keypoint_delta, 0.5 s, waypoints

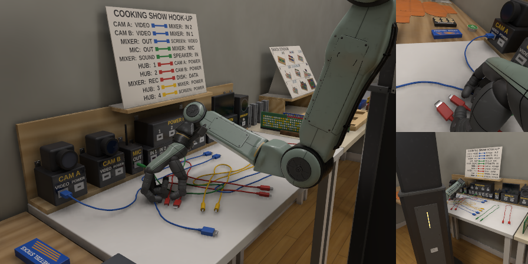R -88 426 803, 14 92 -38, -97 6 -22, 9, tips 22 36 129, 23 76 131, 8 52 89, -13 48 80. Base. Camera 426, 0 27 96, 100 1 0

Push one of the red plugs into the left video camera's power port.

R500500500493501498507500501t500506498i502490498m500501500r500500499 B500500500
